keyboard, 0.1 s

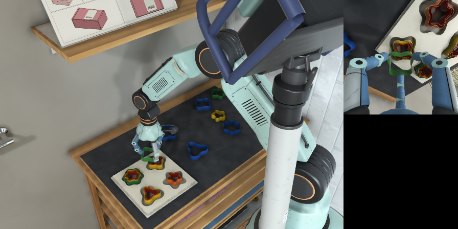R -101 886 902, -1 100 0, -61 -1 -79, 61, tips 0 -39 146, 33 18 147, -33 19 146. Base. Camera 1823, -2 62 79, 100 3 0

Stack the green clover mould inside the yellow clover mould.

> d6 f2 s2 x15
